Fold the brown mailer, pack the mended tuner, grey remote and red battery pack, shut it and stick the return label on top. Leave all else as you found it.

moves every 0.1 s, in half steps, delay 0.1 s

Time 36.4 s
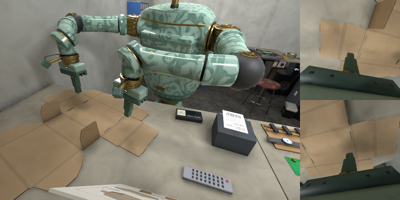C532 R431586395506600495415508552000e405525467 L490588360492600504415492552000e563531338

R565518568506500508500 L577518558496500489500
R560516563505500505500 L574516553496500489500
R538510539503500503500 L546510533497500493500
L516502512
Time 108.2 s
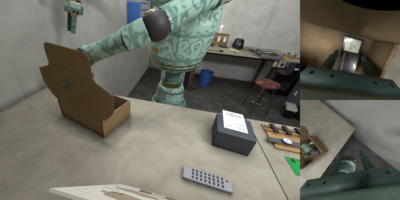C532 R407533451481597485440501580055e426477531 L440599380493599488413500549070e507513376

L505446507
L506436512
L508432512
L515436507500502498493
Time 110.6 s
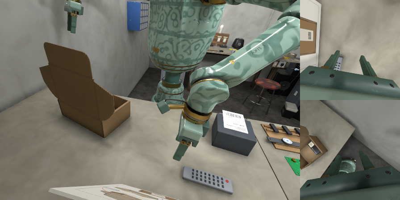C532 R407533451481597485440501580055e426477531 L532592324487599504527500596063e590491342

L582520428
L576522433
L548514460
L515502487
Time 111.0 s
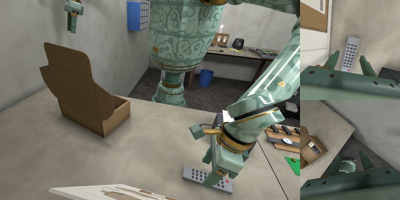C532 R407533451481597485440501580055e426477531 L549596309487599505529499596063e593492343

L500498500
L500498502498500500500
hold
hold
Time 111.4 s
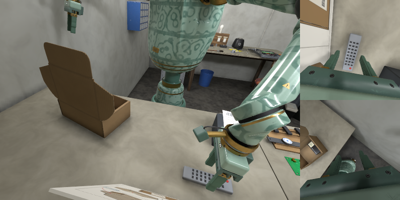C532 R407533451481597485440501580055e426477531 L550596309487599504529500596063e594492343

hold
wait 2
L498500502
hold
L500498502
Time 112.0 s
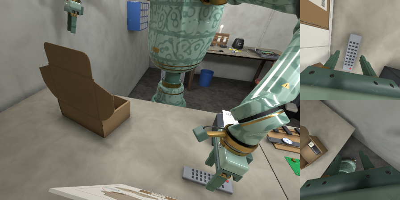C532 R407533451481597485440500580055e426477531 L549596309487599504529500596063e594492343

hold
hold
L501510506
L502522511500502500500e490504498
L500526508e486508497
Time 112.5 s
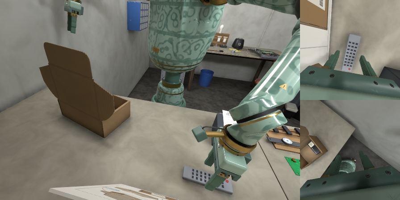C532 R407533451481597485440500580055e426477531 L550598310487599504530500596063e593492343

L499526504e484512497
L502524502
L500516500
hold
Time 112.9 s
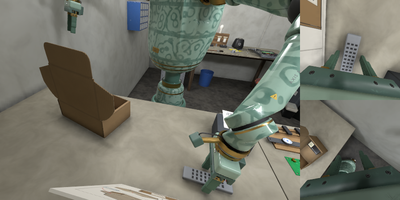C532 R407533451481597485440500580055e426477531 L549603311487599504530500595063e590494343

L500500500
L500500502500500500460
L500500500500500500460
L500500500500500500460
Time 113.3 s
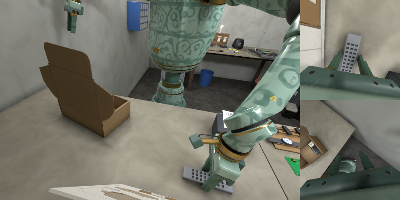C532 R407533451481597485440501580055e426477531 L550604311487599504530500595039e589495342

L500500500500500500490
L500498500500500500490
L500498500500500500490
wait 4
L502466502
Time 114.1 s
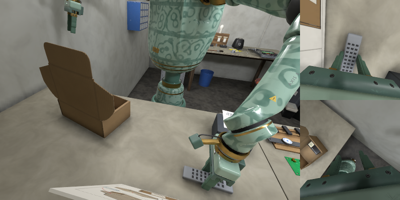C532 R407533451481597485440500580055e426477531 L549604310487599504530500595039e589495342

L495432503500498500500
L471422518500484500500
L445430537502470500500
L429444554502466500500
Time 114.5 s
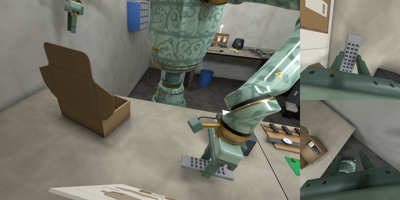C532 R407533451481597485440500580055e426477531 L545591313486599503522500598039e595489344

L424460565502466500500
L424468573502464500500
L427470578502464500500
L431472581500464500500
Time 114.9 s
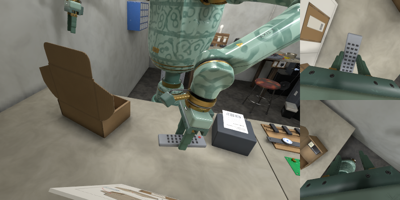C532 R407533451481597486440500580055e426477531 L528582327486599499495500600039e595488343

L432476583502464500500
L430478583502464500500e446510486
L431478581502464500500
L427480578502464500500
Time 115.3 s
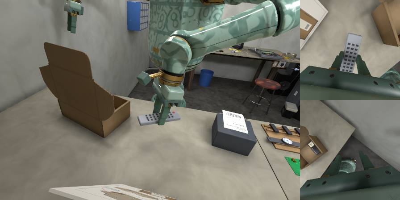C532 R407533451481597486440500580055e426477531 L512577345486599495468500595039e586490341

L425482578502464498500
L420484574502464498500
L417486569500464500500
L412490562500464500500
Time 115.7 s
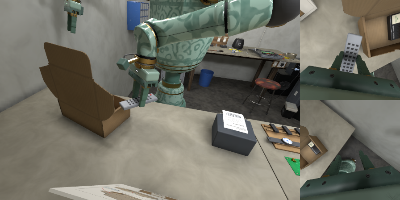C532 R407533451481597486440500580055e426477531 L495573361489599493444500583039e566494339

L408492555502464502500
L405498548502464502500e388504532
L403506542500466500500
L403522531500466500500
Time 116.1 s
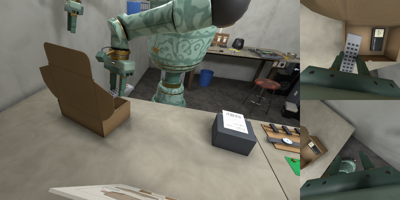C532 R407533451481597486440500580055e426477531 L473573372491599490423500564039e541496343

L413534522500468502500
L448524511502480502500
hold
hold
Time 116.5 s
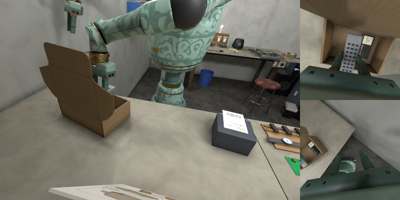C532 R407533451481597486440501580055e426477531 L458578376494599488413500549039e524500353

hold
L500500500
hold
L498514491498500500500
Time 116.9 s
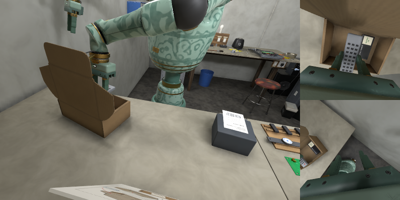C532 R407533451481597485440501580055e426477531 L458578376493599488413500549039e524500353

L494540474498502500500
L492560474500504500500
L497566487
L501566496
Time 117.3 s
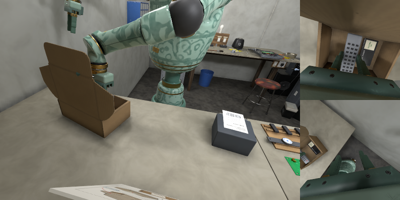C532 R407533451481597486440500580055e426477531 L457588372494599488413500550039e523505355

L500564500
L500550498
L500528498
L499514496
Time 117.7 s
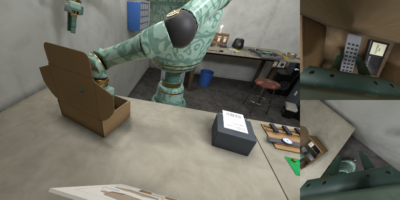C532 R407533451481597485440500580055e426477531 L457600371494599488414500550039e522512359

L497510495
L498510498
L500510500
L500508500498500500513
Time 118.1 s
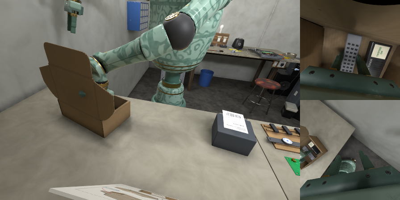C532 R407533451481597485440501580055e426477531 L457603371493599488414500550039e522514361

L500504500
hold
hold
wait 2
L502484500
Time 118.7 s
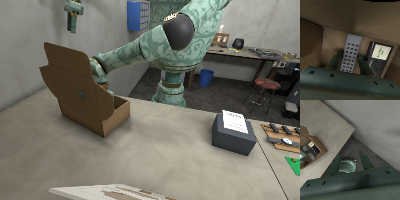C532 R407533451481597485440501580055e426477531 L456604371494599487414501550052e522515362

L502466500
L500458500
L502454502
L505446505
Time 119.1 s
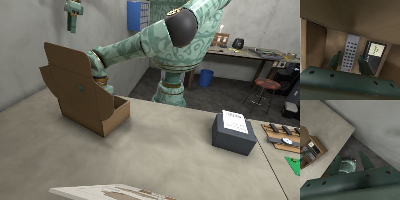C532 R407533451481597485440501580055e426477531 L457597371493599487414501550052e522512359

L506436510e507460477
L508434512e505458479
L511432513500502500494e507460479
L533432520500508500500
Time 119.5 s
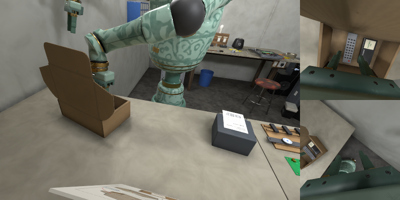C532 R407533451481597485440501580055e426477531 L458583373493599487414500550051e524504354

L555440527500516498500
L578472534500520498500
L591506541500520498500
L595528544500520498500
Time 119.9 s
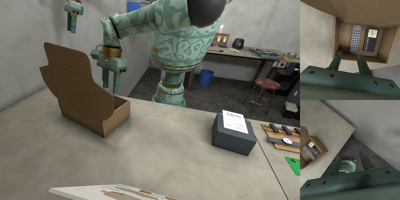C532 R407533451481597485440501580055e426477531 L471573379491599488420500560046e532497348

L595536544500520498500
L594538539500518498500
L594540537500518498500
L595540536500520500500
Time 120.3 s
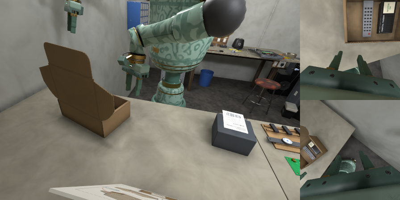C532 R407533451481597485440501580055e426477531 L492581389490599490430500572046e542502344

L595538532500520500500
L596536528500518498500
L597534526500518498500e554520498
L600532520500520500500e560514499
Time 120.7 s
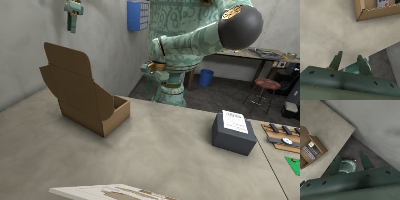C532 R407533451481597485440501580055e426477531 L513589396489599491442501581046e554508344

L603528517500520500500e568510499
L605524509500520500500e574504498
L606520503500518500500e578494499
L605514497500518500500e592484502
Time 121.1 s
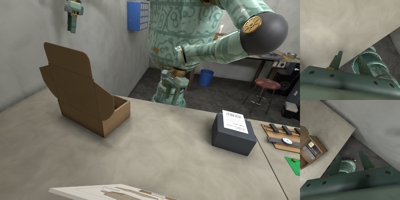C532 R407533451481597485440501580055e426477531 L535595399487599493455500589046e568510344

L604508493500520500500e608474510
L606504485500520500500e610456512
L606498477500518500500e603438517
L601494469500518500500
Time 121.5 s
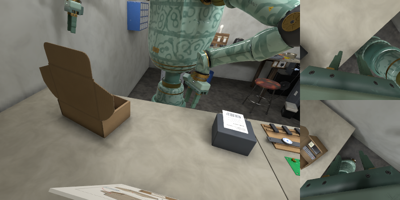C532 R407533451481597485440501580055e426477531 L559597397487599495468500595046e591504345

L599492463500520500500
L596488456500520500500
L593488451500520500500
L588504446500518500500
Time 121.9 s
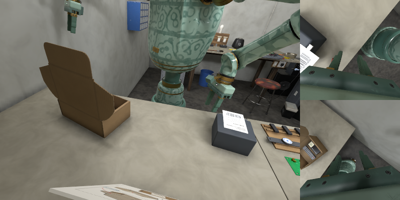C532 R407533451481597485440501580055e426477531 L581594389486599497483500599046e608486350

L575516447500514500500
L544512467500508500500
L515504489
hold
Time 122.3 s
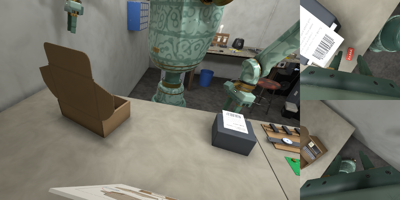C532 R407533451481597485440500580055e426477531 L594596380486599499492500600046e613476353

hold
L500500500
L500504500500500500492
L501520504
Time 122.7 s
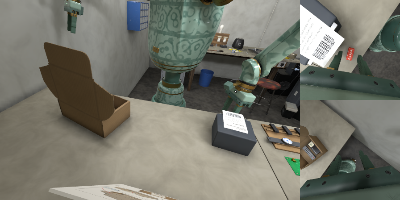C532 R407533451481597485440500580055e426477531 L594597380486599499492500600046e613476353

L501536506500502500500
L499532504
L502520502
L502508500
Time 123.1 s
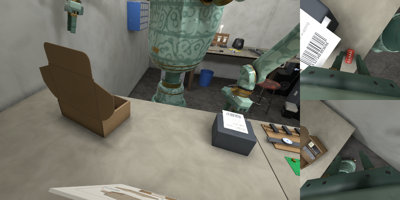C532 R407533451481597485440500580055e426477531 L594603381486599499493500600038e610483351

hold
L500500500498500500462
hold
hold
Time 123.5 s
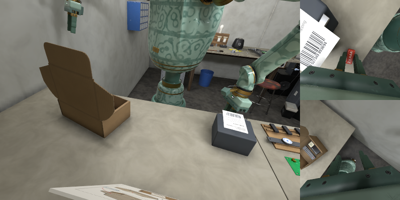C532 R407533451481597485440501580055e426477531 L594603381486599498493501600021e609484350

hold
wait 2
L500466500
Re500502500 L493438503e520436513
L460448522
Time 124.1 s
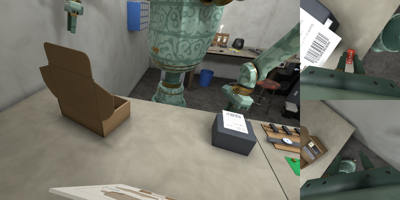C532 R407533451481597486440500580055e426477531 L594598381486599498493501600021e611481351

L424474536
L404492528
L398502508
L396502489
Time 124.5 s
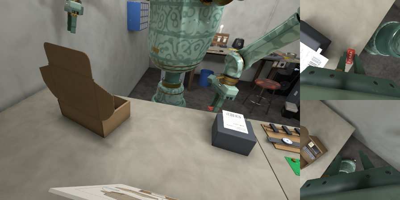C532 R407533451481597486440500580055e426477531 L577594386486599498493501600021e609480350

L397496477
L398490469502496500500
L399486465502490500500
L401480466500480502500
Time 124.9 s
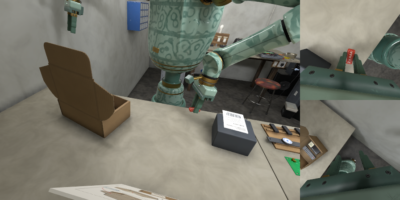C532 R407533451481597485440500580055e426477531 L554593380486599499491500600021e604488348

L403476468500472502500
L402474470500468500500
L399472473500464500500
L400468480500464500500e429530486
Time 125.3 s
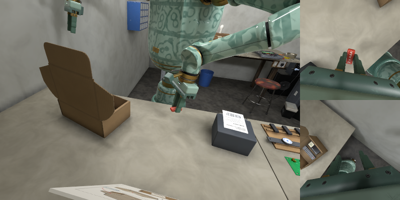C532 R407533451481597486440500580055e426477531 L532588372487599496470500595021e595495344

L401468486500466500500
L400468490500466500500
L399468494500466500500
L400468500500466502500
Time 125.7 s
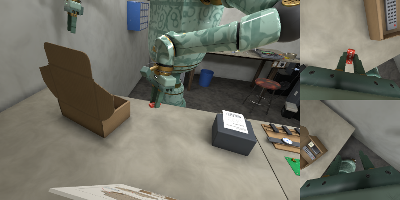C532 R407533451481597486440500580055e426477531 L510581369489599492445500584021e579502342

L398470506500466502500
L397474510500466500500
L398482514500466500500
L403502519500464502500
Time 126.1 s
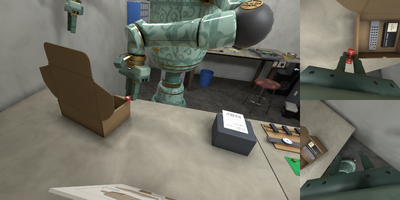C532 R407533451481597486440500580055e426477531 L487575370491599489425500566021e557506343

L415520522500466502500
L451516516500480502500
L487504505
hold
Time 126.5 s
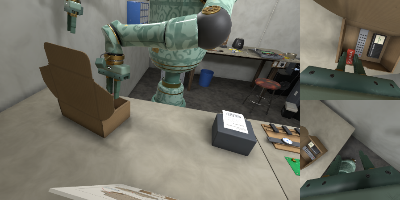C532 R407533451481597485440501580055e426477531 L472578373493599487413500550021e539510348

hold
hold
hold
L491528484
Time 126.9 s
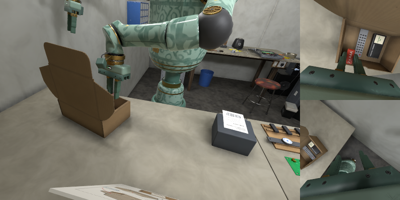C532 R407533451481597485440501580055e426477531 L472578373492599488414500550021e540510348

L482556469
L486566478500500500500
L495564493
L500566498e495526515
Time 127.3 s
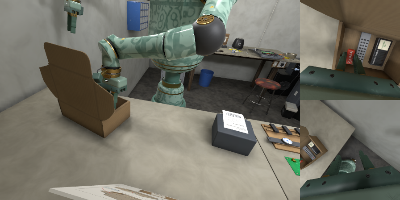C532 R407533451481597486440500580055e426477531 L469589369494599488414501550021e538514351

L502564500
L502546500
L502526500
L500516500
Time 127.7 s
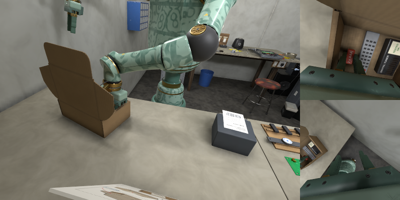C532 R407533451481597485440500580055e426477531 L469601369493599488414500550021e537520355

L500514500500500500513
L502508502
L502502500
hold
hold
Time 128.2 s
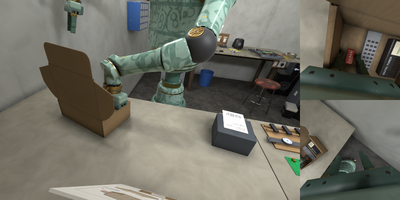C532 R407533451481597485440501580055e426477531 L469603369493599488414500551034e537521356

hold
L502484500
L502466500
L500456500
L502456502
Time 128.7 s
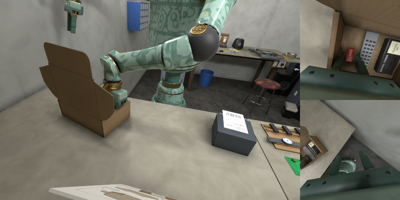C532 R407533451481597485440501580055e426477531 L470599368493599488414500551034e538520354

L503446505
L506438510
L508432512
L508434512500504500506
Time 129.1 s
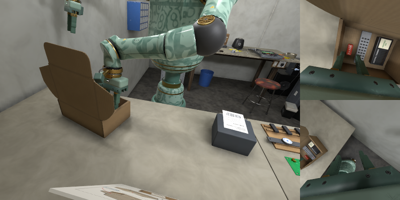C532 R407533451481597485440501580055e426477531 L470586370493599488414500551034e539515351

L505444515501522506500
L502452517499540512500
L505460524498548516500
L508464530500550516500
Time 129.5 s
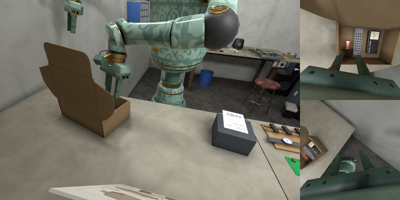C532 R407533451481597485440501580055e426477531 L471574374483598490426495567040e543509347

L511468535500552516500
L512472538500552518500
L514474540500550518500
L514478540498550516500
